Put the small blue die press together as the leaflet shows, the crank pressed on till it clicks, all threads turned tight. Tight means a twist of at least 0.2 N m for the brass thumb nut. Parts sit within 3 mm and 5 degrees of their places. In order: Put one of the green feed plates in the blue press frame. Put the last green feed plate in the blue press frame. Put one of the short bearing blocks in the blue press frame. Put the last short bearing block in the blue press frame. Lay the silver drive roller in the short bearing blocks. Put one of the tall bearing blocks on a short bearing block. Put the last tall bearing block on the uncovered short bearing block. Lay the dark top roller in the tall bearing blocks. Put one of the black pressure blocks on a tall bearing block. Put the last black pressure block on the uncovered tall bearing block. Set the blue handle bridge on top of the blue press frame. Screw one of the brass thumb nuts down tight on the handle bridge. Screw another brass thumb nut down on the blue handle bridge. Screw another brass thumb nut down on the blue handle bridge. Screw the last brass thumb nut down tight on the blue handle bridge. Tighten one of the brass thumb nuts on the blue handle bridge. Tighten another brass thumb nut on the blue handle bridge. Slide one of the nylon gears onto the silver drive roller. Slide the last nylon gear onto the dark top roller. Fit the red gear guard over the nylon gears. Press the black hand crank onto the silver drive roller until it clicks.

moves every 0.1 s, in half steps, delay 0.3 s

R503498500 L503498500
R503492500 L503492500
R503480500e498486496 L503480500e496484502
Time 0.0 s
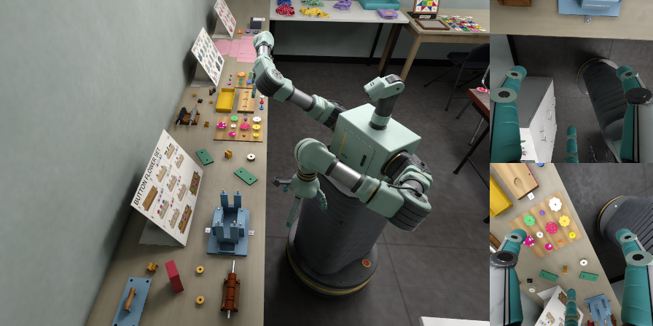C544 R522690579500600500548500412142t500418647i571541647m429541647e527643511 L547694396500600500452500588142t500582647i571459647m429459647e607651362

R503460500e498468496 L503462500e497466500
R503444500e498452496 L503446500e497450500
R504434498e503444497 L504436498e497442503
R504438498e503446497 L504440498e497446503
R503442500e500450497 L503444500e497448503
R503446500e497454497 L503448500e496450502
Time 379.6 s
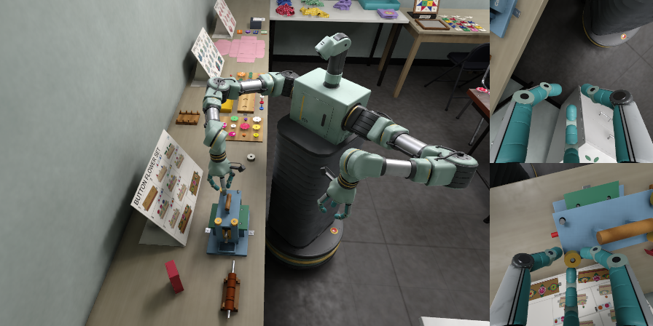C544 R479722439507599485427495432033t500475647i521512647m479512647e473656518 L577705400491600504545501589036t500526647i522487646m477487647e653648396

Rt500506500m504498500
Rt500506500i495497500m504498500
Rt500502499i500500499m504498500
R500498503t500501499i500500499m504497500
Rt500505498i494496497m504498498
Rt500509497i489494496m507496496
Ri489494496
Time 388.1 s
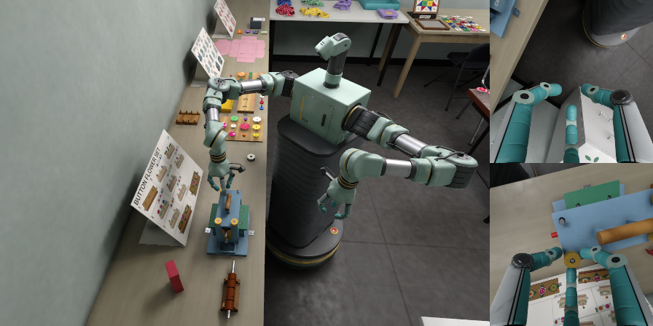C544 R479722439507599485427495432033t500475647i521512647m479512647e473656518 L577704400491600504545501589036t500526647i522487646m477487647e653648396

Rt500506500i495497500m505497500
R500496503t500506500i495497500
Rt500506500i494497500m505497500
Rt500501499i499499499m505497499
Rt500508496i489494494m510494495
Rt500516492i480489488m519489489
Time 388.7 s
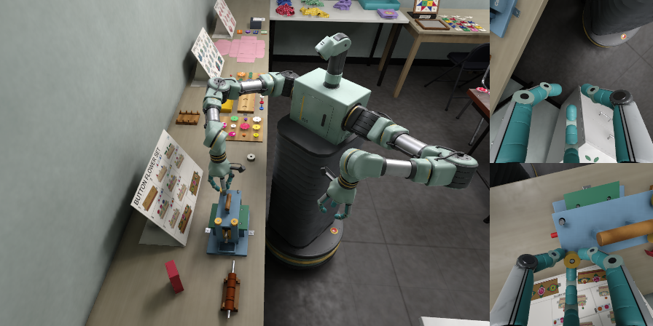C544 R479722438507599485427495432023t500481648i517510648m483510648e473656518 L577704400491600504545501589036t500526647i522487646m477487647e653648396

Rt500517492i479488488m519489488
Rt500515493i481489489m518490490
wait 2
R502496504500502500500
R502496504500508500500
R502498504505544497500
R500498503511582491500
R500498503515612489500
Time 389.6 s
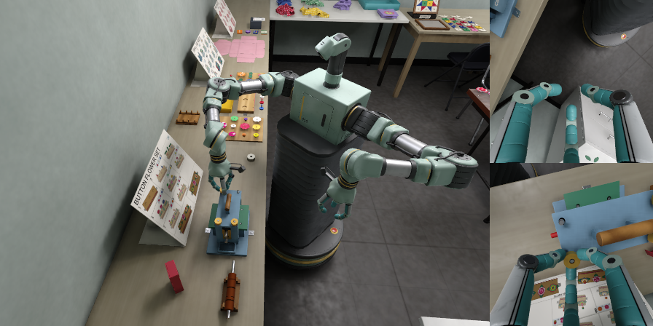C544 R479722438507599485426495432020t500482646i516509647m484509647e473656518 L577704400491600504545501589036t500526647i522487646m477487647e653648396

R500498503515622489500
R502498504513626491500t500515492i477494488m516485488e509512481
R502498504509628489500t500518491i475494487m516480487
R502498504506628490500t500520490i473494486m516475485
R502498507505628488500t500521488i475492485m513474485
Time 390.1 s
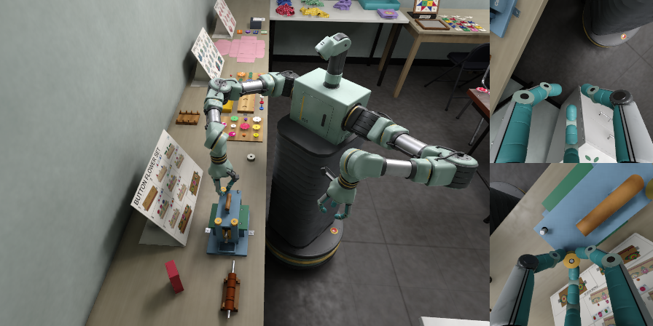C544 R479723438505599490401503485021t500482646i518505646m488514646e475656515 L577704400491600504545501589036t500526647i522487646m477487647e653648396

R503498508505626488500i476492486m514473485
R505498507505626488500t500521489m514473485
R508498507505626488500i478493488
R509498505503626487500
R507498504503626487500i480494489m515473484
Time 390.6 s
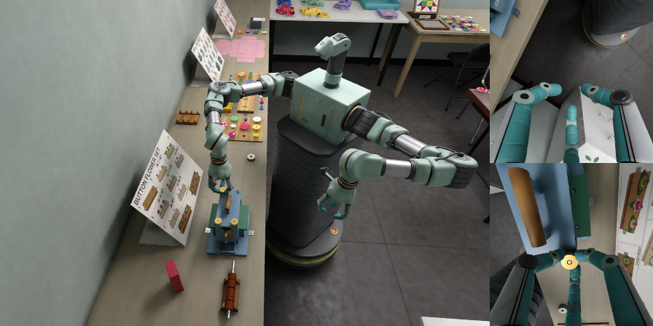C544 R478723438503600491440509580018t500480647i513506645m489513645e474659514 L577704400491600504545501589036t500526647i522487646m477487647e653648396

R509498502505620488500
R507496501504584493500t500523488m515472483
R506496500501542496500
Ri481495490m515471483
hold
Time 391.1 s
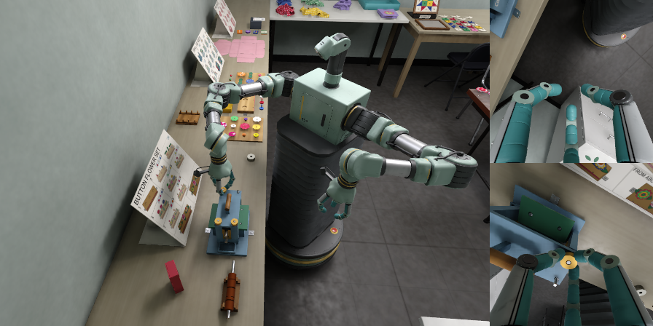C544 R478723439504600492531507595018t500480647i512506644m488512646e474661515 L577704400491600504545501589036t500526647i522487646m477487647e653648396

Ri482496491m515470482
hold
hold
R506496500501542496500
R506496500501578493500
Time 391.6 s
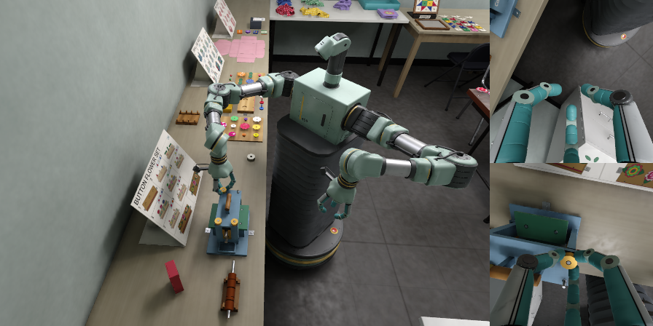C544 R478723439504600492541506591018t500481647i512506644m487512646e474661515 L577704400491600504545501589036t500526647i522487646m477487647e653648396

R504498498501572493500
R504496498500540497500
hold
R503496497t500523487i483497492
hold
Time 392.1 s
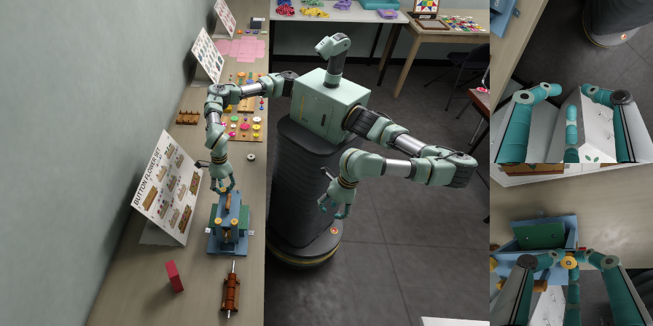C544 R479723439504600491570503571018t500481647i512506644m487512646e474662515 L577704400491600504545501589036t500526647i522487646m477487647e653648396

hold
R503496497501542496500
R503496497501576493500
R503496497501572493500
R501496498498540496500
